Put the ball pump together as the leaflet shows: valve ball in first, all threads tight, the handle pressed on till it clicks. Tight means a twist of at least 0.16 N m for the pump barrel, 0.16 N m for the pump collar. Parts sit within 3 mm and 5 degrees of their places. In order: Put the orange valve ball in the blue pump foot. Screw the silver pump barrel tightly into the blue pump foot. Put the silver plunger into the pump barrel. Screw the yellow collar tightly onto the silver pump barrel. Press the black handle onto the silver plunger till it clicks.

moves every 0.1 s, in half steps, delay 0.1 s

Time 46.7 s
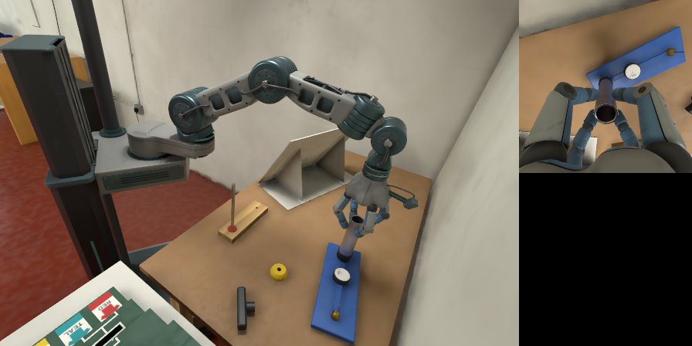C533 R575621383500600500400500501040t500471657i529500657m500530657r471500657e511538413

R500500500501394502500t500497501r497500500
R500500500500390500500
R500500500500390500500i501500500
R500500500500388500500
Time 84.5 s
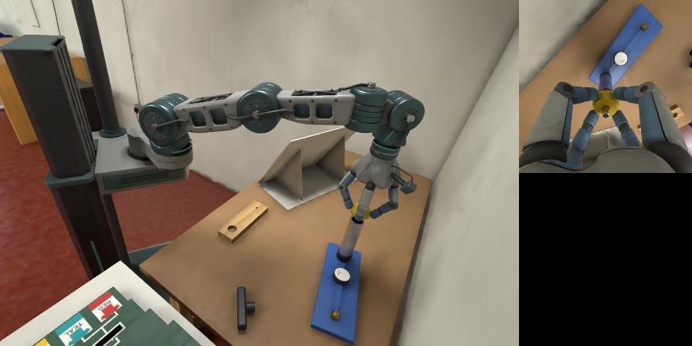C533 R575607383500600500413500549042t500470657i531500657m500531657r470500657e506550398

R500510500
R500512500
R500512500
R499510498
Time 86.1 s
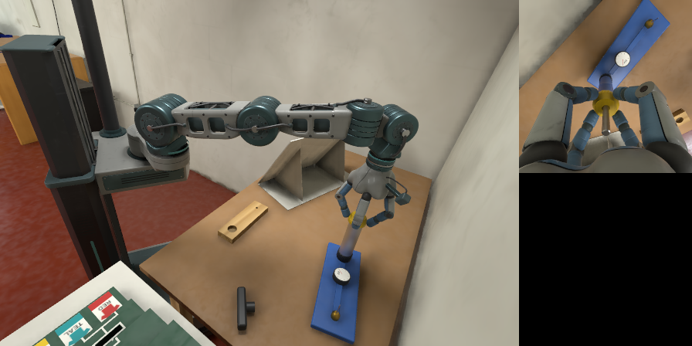C533 R575614383500600500413500549041t500470657i531500657m500531657r470500657e505557397

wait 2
R500502500500546500500t500506498i490499496m499490496r511499496
R500502500500592500500t500507498i489499496m499489496r512499496
R500502500500612500500i488499496m499488496r512499496
R500502500500614500500i489499495m499488496r513499495
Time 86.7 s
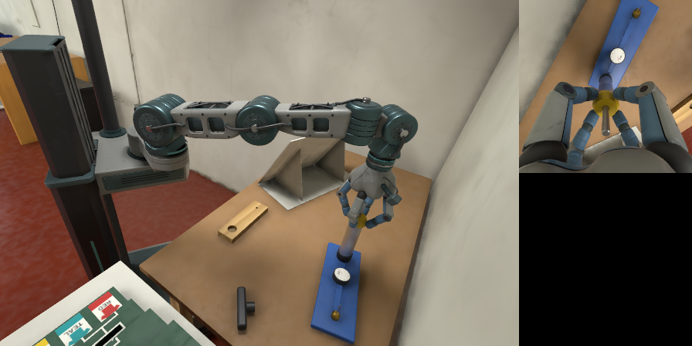C533 R575614383500600500433500574041t500470657i530500657m500531657r470500657e505557397

R500502500500612500500i489499495m499488496r513499495
R502502499500608500500e502456512
R500502500500608500500
R500502500500610500500
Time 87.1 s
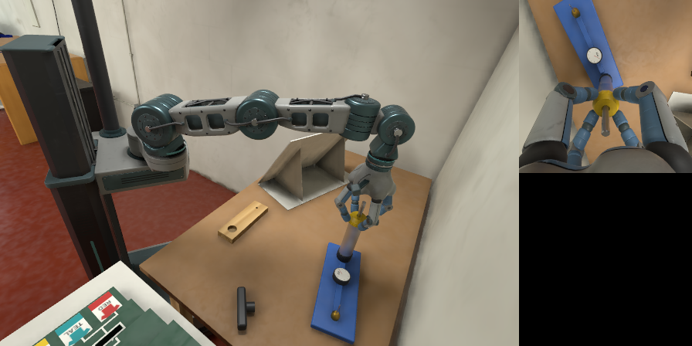C533 R575614383500600500508500600041t500471657i531500656m500531657r470500657e504552400

R500502500500612500500
R502502499501614502500
R502502499501614502500
R502502499500614500500t500507497i489499496m499488496r512499495
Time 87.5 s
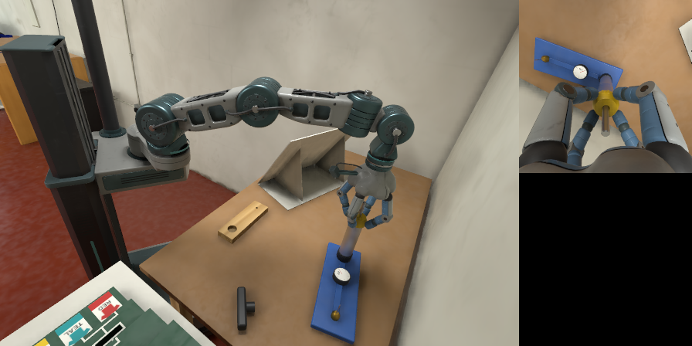C533 R574614383500600500579500561041t500470657i531500656m500531657r470500657e505547401

R500502500499614498500i489499496m499489496r512499495e500492500
R502502499500616500500i489499496m499489496r512499495
R502502499500614500500i489499496m499489496r512499496
R502502499500614500500i489499496m499489496r512499496e503494501
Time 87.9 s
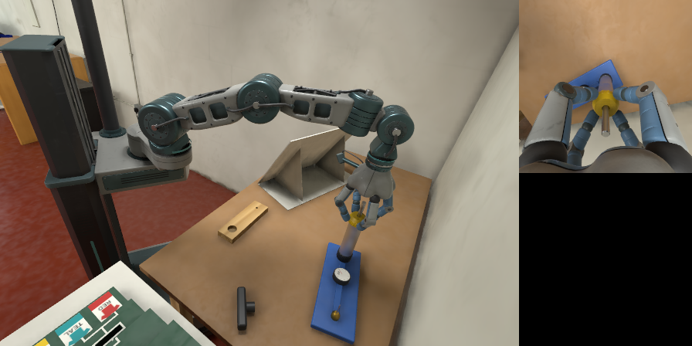C533 R574614383500600500598500482041t500470657i531500656m500530657r471500657e505546402

R502500499499614498500i489499496m499489496r512499496
R502502499499614498500i489499496m499489496r512499495
R502502499500614500500i489499496m499489496r512499495e501496502
R502502499502614499500i489498496m499489496r512498495
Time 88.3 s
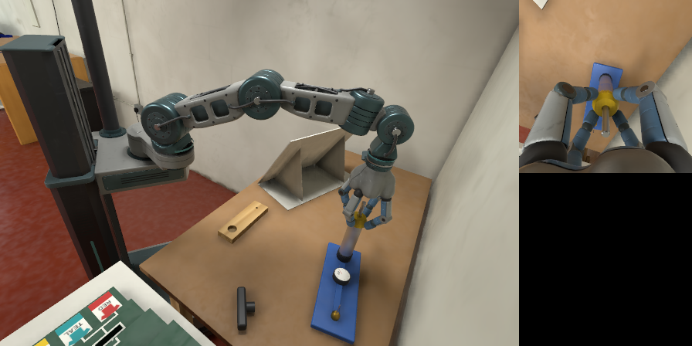C533 R574614383500600500552500415041t500470657i530500656m500530657r470500657e505543403

R502502499502614499500i489498496m499489496r512498495
R502500499499614498500i489498496m499489496r513498495e501492502
R502502499500616500500i489498496m499489496r513498495
R501502497500616500500i489498496m499489496r513498495
